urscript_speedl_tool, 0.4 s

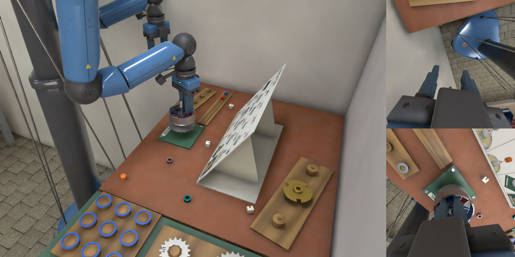R -15 602 880, 4 100 -4, 62 -6 -78, 15. L -134 529 1167, 2 100 0, -76 1 -65, 49. Base. Camera 704, 1 62 79, 100 -1 0

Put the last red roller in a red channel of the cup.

speedl(in_tool([0.000, 0.000, 0.000, 0.00, 0.00, 0.00]), a=5) # right
rq_move(225) # right
speedl(in_tool([0.000, 0.000, 0.000, 0.00, 0.00, 0.00]), a=5) # left
rq_move(123) # left
set_base([0.000, 0.000, 0.000])
